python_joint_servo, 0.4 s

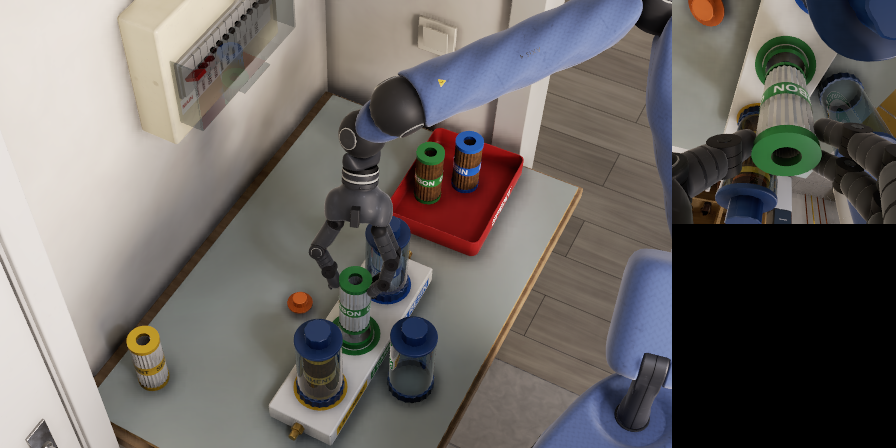R joints 130 23 -115 114 -45 48 -34, 574 72 1060, -32 27 -91, -67 -74 1, 45, tips 0 -34 176, 15 34 178, -15 33 178. Torso joints 560. Camera -287 648 2472, 54 -34 -77, -55 -84 -1
arm.servo_j([2.272, 0.404, -2.002, 1.987, -0.789, 0.830, -0.601])
arm.gripper.move(0.045)
arm.move_thumb(0.000, -0.034, 0.176)
arm.move_index(0.015, 0.034, 0.178)
arm.move_middle(-0.015, 0.033, 0.178)
torso.move(0.560)

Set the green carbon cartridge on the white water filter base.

arm.servo_j([2.278, 0.388, -2.022, 1.976, -0.785, 0.853, -0.667])
arm.gripper.move(0.030)
arm.move_thumb(0.000, -0.005, 0.166)
arm.move_index(0.015, 0.010, 0.171)
arm.move_middle(-0.015, 0.010, 0.171)
